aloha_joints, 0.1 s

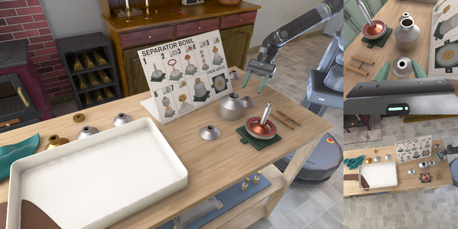R joints 46 40 73 45 35 115, 551 -451 74, 70 -15 -70, -21 -98 0, 60. Torso joints 374. Base. Camera 1406 -446 574, -69 -32 -64, -42 91 0
[0.809, 0.706, 1.276, 0.779, 0.611, 2.012, 0.55, 0.374, 0.000, 0.000, 0.000]

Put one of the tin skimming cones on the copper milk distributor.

[0.806, 0.724, 1.267, 0.786, 0.604, 2.005, 0.55, 0.374, 0.000, 0.000, 0.000]
